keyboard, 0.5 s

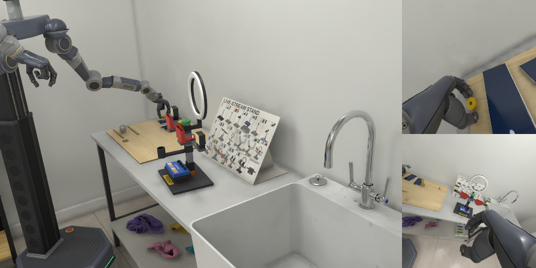R -622 334 1529, -3 99 17, 98 0 18, 35, tips 15 22 124, 23 71 126, 7 72 126, -10 41 66, -21 39 60. L -294 799 2463, -4 100 4, -70 0 -71, 40, tips 15 -19 125, 24 -74 125, 6 -75 125, -10 -40 66, -21 -39 59. Base. Camera 828, -3 36 93, 100 8 0

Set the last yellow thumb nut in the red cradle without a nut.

L> x11 thumb 0 -6 1 index 0 4 0 middle 0 5 0
